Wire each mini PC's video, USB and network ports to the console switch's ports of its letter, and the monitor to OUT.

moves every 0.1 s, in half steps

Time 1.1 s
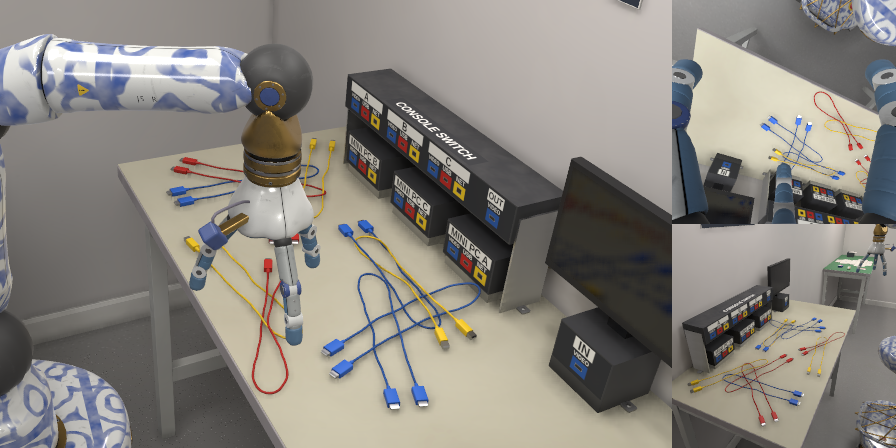C532 R489644432499600500461500592142t500418647i571541647m429541647e410596438

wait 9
R500500503
R501506514501506502500t500506500i495497500m505497500
R504512530500512503500t500512500i490494500m510494500
R509522554501520504500t500511500i490494500m510494500
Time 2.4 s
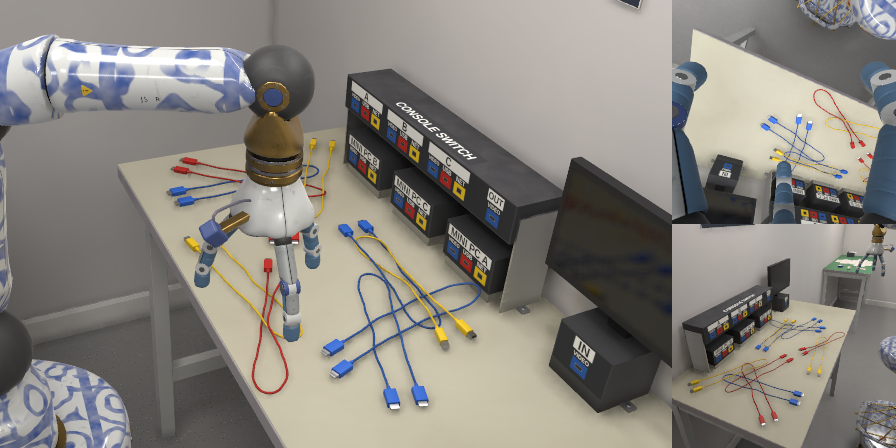C532 R490645435498600500464499593135t500424647i565538647m435538647e411596439

R513530574503526508500t500509499i491495499m509495499
R515538590503532510500t500506500i491495500m509495500
R516542600503536510500t500505500i490495500m510495500
R515544603505538509500t500506500i490494500m510494500
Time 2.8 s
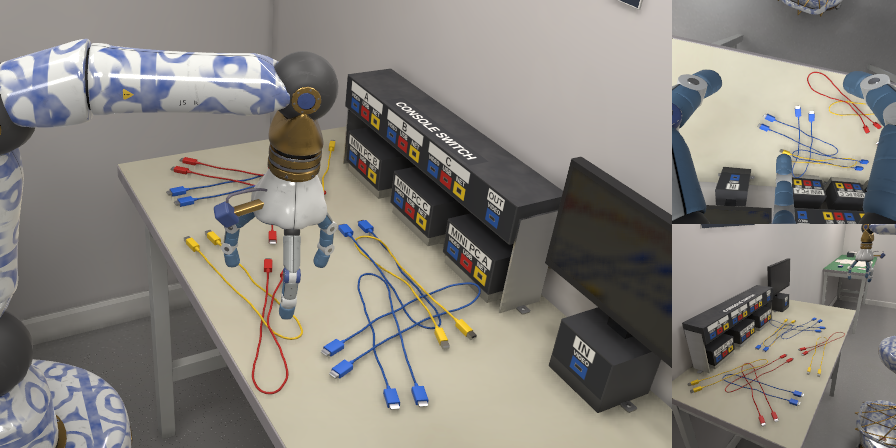C532 R493653453492600502487497599110t500434647i554531647m446531647e417597440

R514542601506538508500t500507500i490494500m510494500
R514542601509538508500t500508500i490494500m510494500
R516542600509538508500t500508500i490494499m510494499
R514544601509538508500t500508500i490494495m510494495
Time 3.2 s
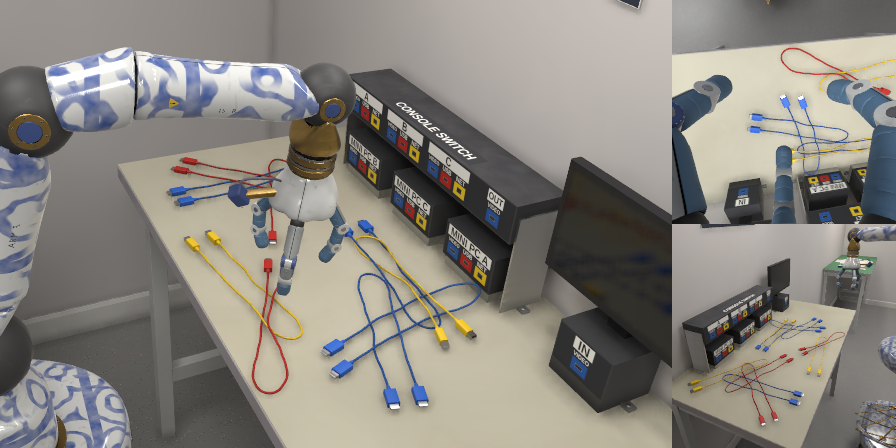C532 R495662475487599509515493599086t500444647i542524647m458524647e426599444

R515544603508538507500t500508500i490494491m510494491
R516542600509538505500t500509500i489494487m511494487
R516542600512538506500t500510496i490494490m510494490
R515544603512540506500t500512492i490494495m510494495
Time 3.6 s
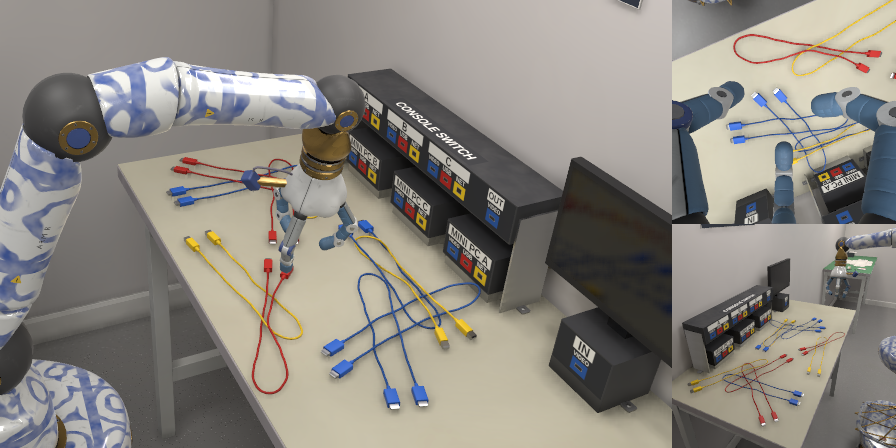C532 R498672496486597518542489590057t500455646i528516634m472516634e435603449

R515544603511540504500t500512488i491495498m509495498
R514542601510538503500t500512490i490494500m510494500
R514542601512538503500t500510494i495497500m505497500
R515544603512538503500t500507497i496497500m505497500
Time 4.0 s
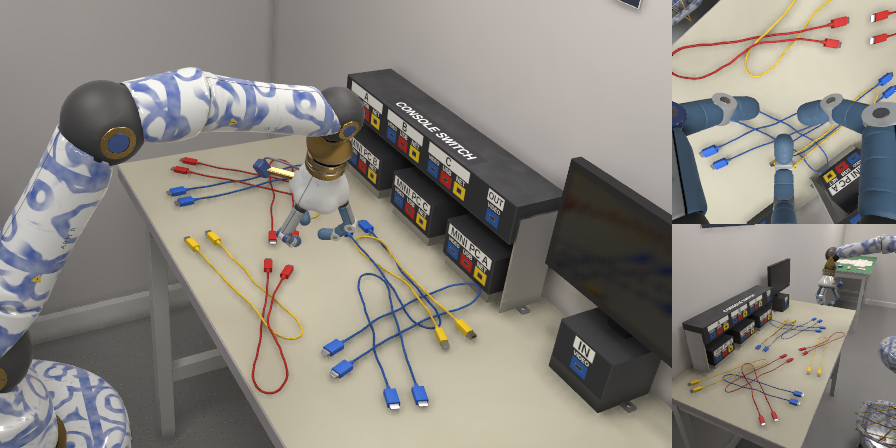C532 R501681519489595528566486574031t500470634i518510633m482510633e442607456

R517544602513540500500t500506499i497499500
R514544601513540500500t500505500i498499500
R514542601513538500500t500505500
R515542603513538497500t500506500
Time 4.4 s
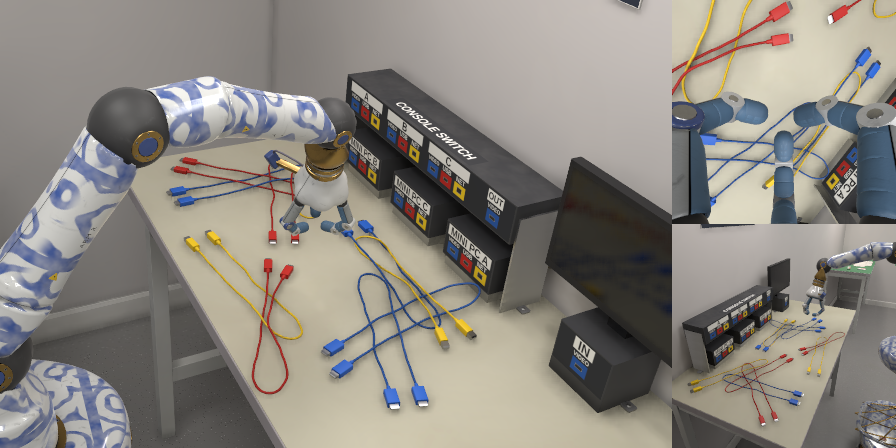C532 R504690541497593537584482551022t500477633i515509633m485509633e447613466

R516542600513538497500t500506500
R514542601513540497500t500505497i492496495m507496495
R516542600512538496500t500502500i499500500m500501500
R515538596511536494500m499501501
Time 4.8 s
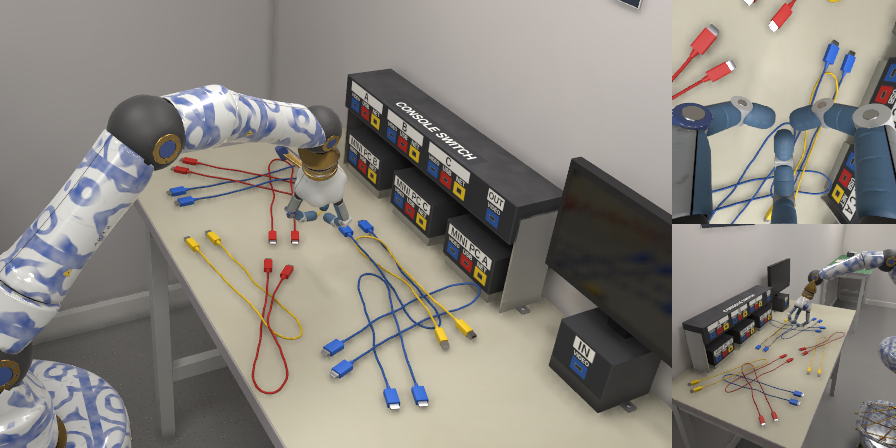C532 R508700562509590543594479525013t500483631i511507631m488507630e448621479

R512534583511532494500i504502502
R508524562509524495500i502501501
R508516542506516495500
R506506521
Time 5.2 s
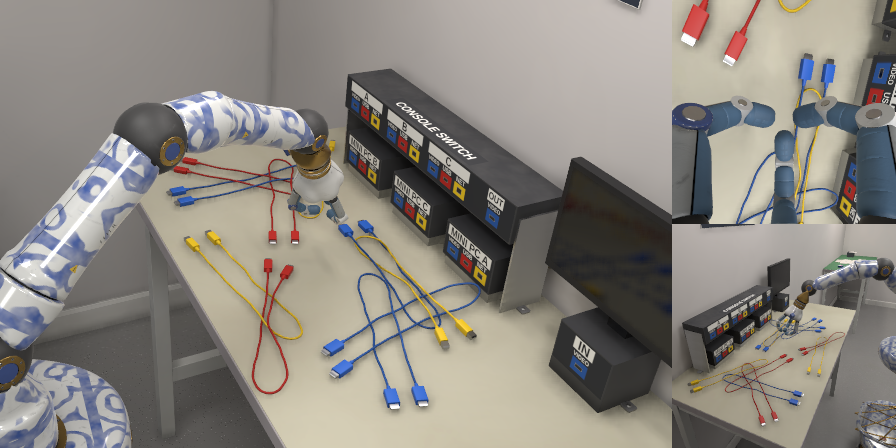C532 R510705576519587546597476506018t500483633i515509633m486509633e447628489

R502502506502504499500
hold
hold
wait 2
R502498499
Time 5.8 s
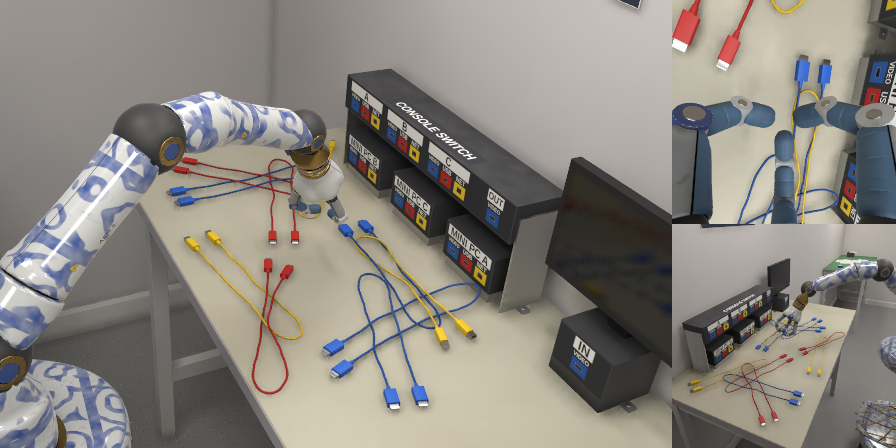C532 R510706577520587546597475504018t500483633i515509633m486509633e446628490

hold
R502498499
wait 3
B501502500
B504509501
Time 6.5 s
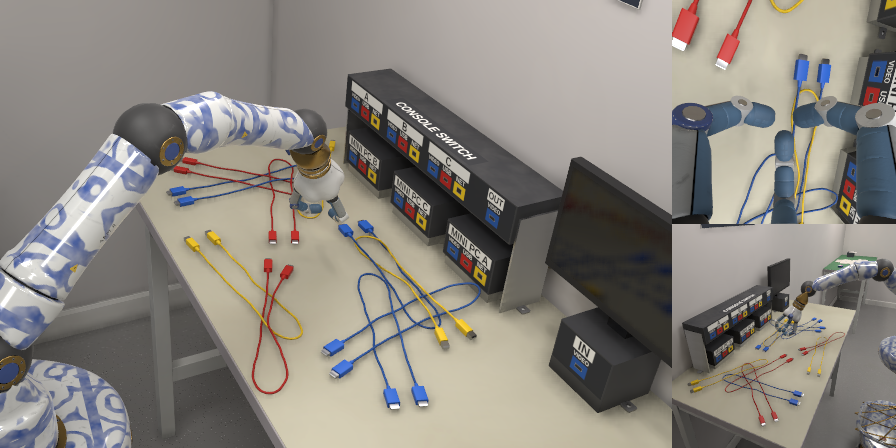C532 R510705577520587546597475504018t500483633i515509633m486509633e446628490

B509519503
B514529505
B519538506
B522546506
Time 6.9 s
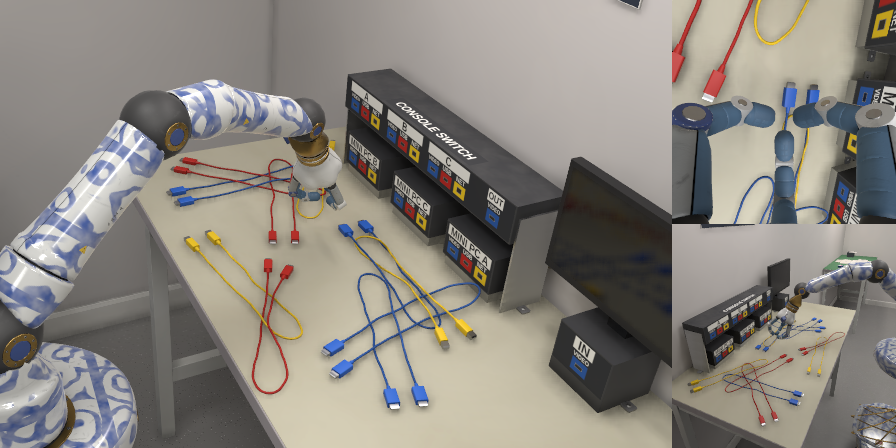C532 R509705591520587546597475506018t500483633i515509633m486509633e446628503

B525552507
B527558509
B529561509
B530563509
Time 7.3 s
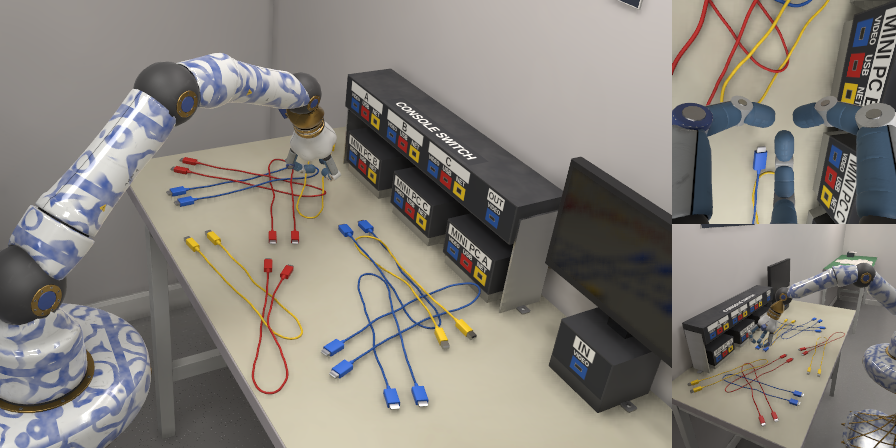C532 R506705620518587547597475508018t500483633i515509633m486509633e445628531

B529561509
B528559509
B526556508
B524551507
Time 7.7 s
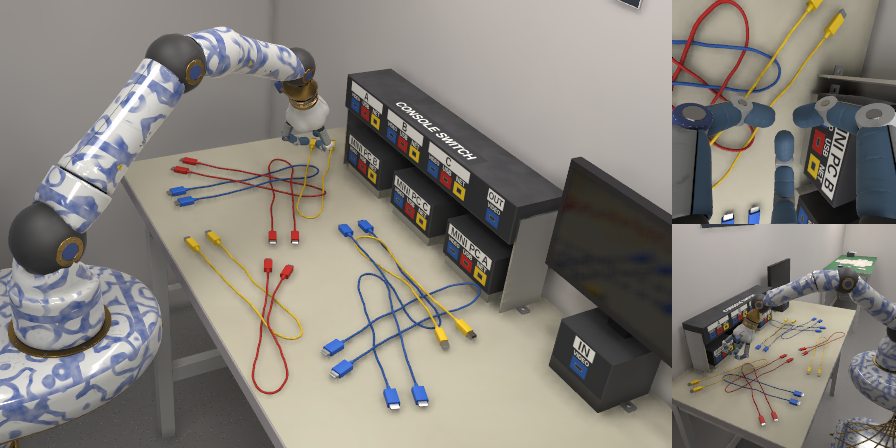C532 R502706651517587547596475510018t500483633i515509633m486509633e444628560

B521544506
B517535505
B512526504
B507515503
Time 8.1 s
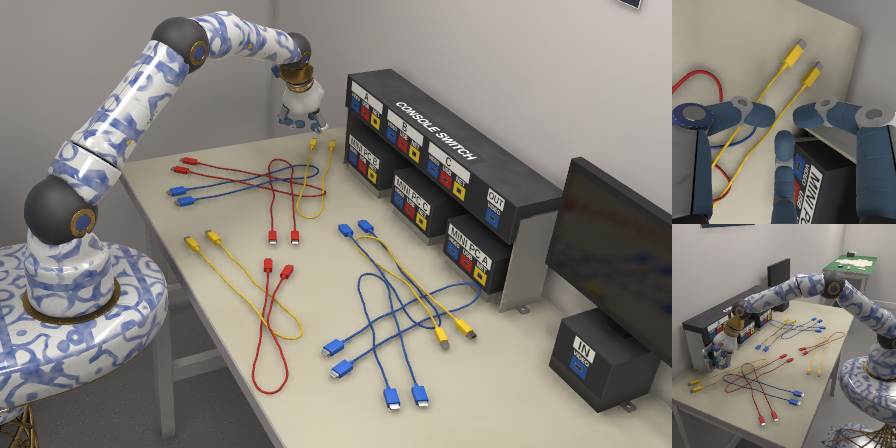C532 R499706671517587547596475512018t500483633i515509633m486509633e443628578

B503506501
hold
hold
hold
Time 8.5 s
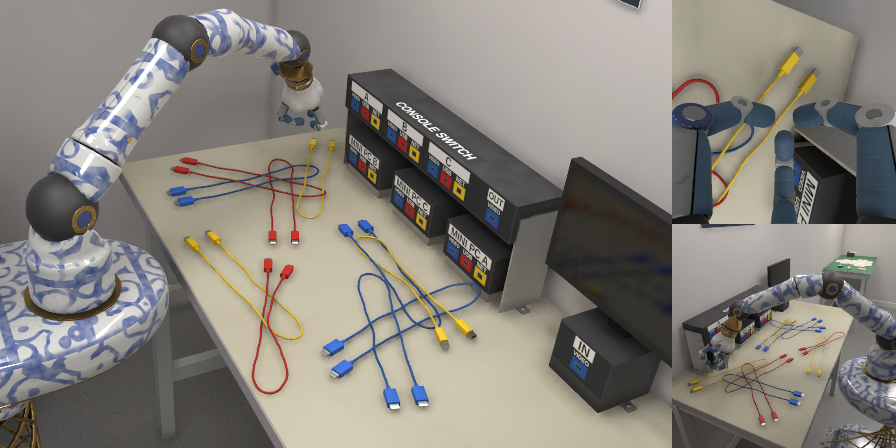C532 R499705672516587547596475512018t500483633i515509633m486509633e442628580

hold
hold
R501510504
R503520510
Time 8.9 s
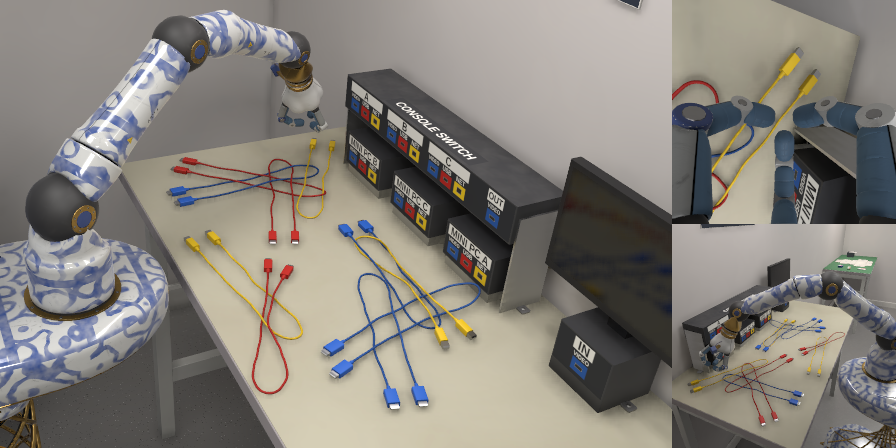C532 R499707673516587547596475512018t500483633i515509633m486509633e443629580

R503524513
R503522510500498500500
R502512506
hold
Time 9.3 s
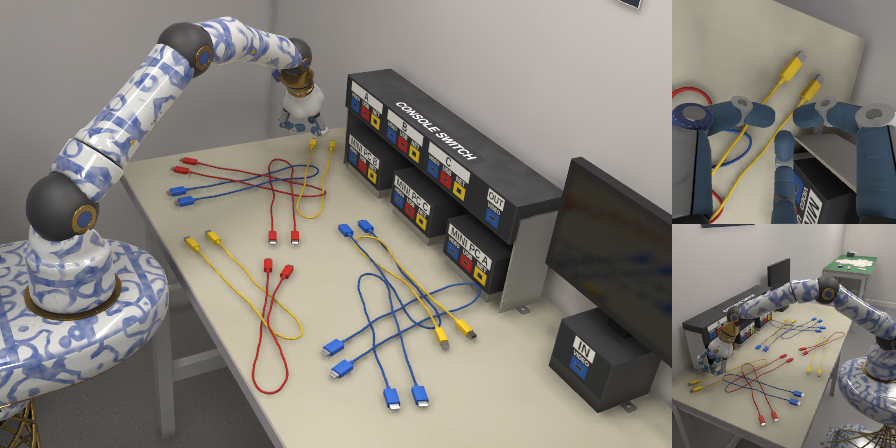C532 R500711675516587547596475513018t500483633i515509633m486509633e444632582

R500500500
hold
R501502502
R501510507500498500500
R502524516500494500500
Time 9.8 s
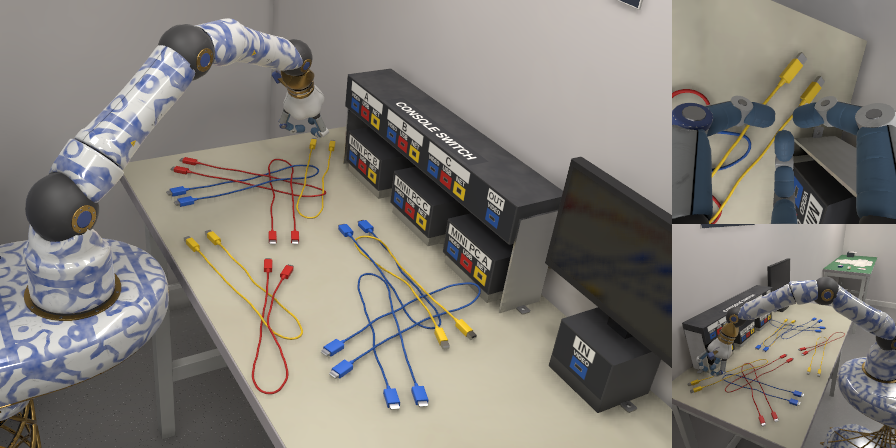C532 R500712676515587547596475514018t500483633i515509633m486509633e444634583

R507542525500492500500
R509554531500490500500
R506552531502490499500
R506540526502490499500
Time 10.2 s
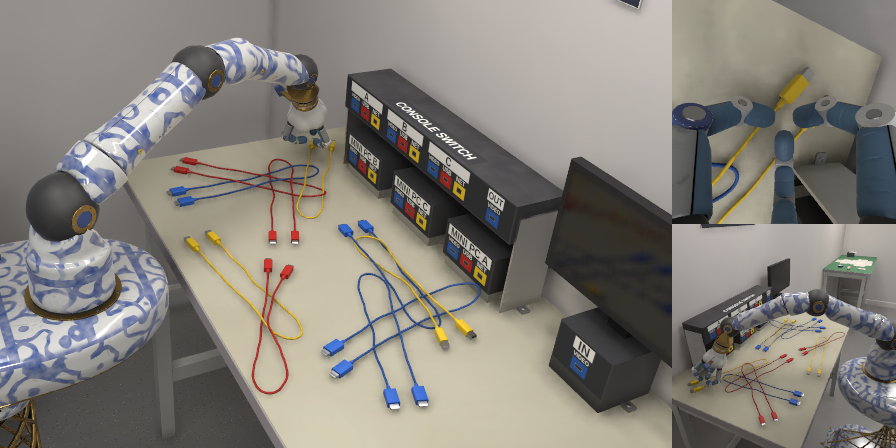C532 R501722682512587548595475521018t500483633i515509633m486509633e448644587

R504528518
R503520513
R500514510
R501512507
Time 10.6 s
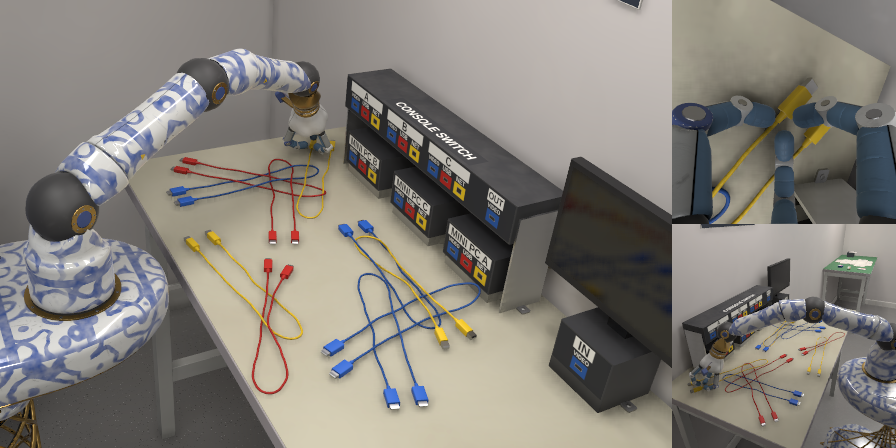C532 R502727685511587549594475522018t500483633i515509633m486509633e450651590

R501508504
hold
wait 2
R500500500
R500502500
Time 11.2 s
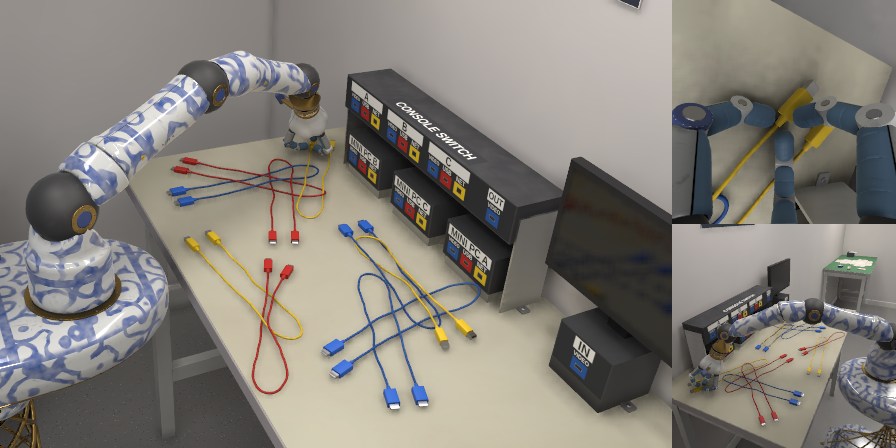C532 R502728685511587549594475522018t500483633i515509633m486509633e450652590

R500504500
R500506500
R500506500
R500506500
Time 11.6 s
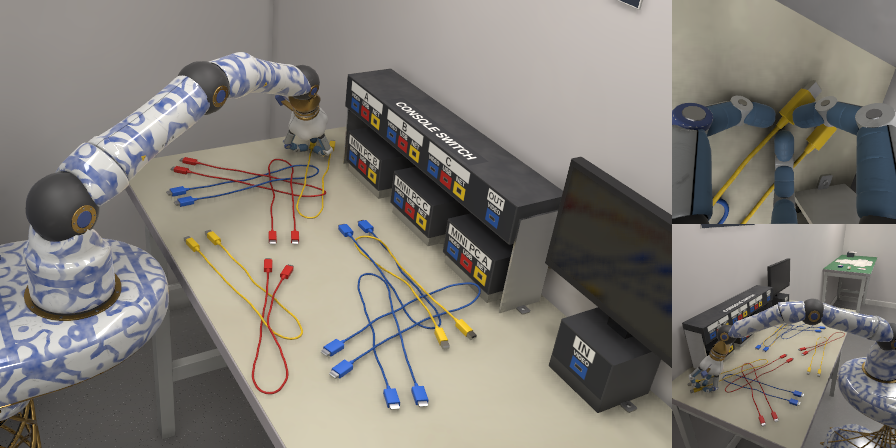C532 R502729685512587549594475522018t500483633i515509633m486509633e450653590

R500500500
hold
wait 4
R500502497500498500500i501499500
R500506497t500503500m502498500
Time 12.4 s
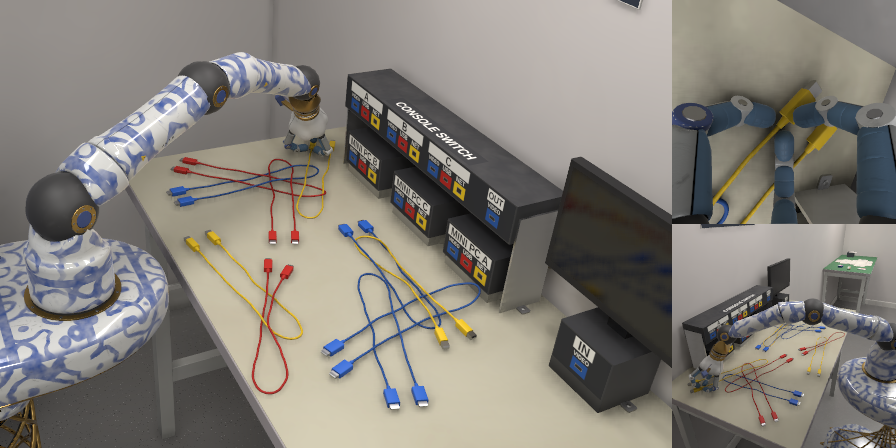C532 R502729685511586549594475523018t500483633i515509633m486509633e450653590

R502506499t500505500m504497500
Rm504497500
Rt500505500i499500500m504497500
Rt500504500i500501501m505497500
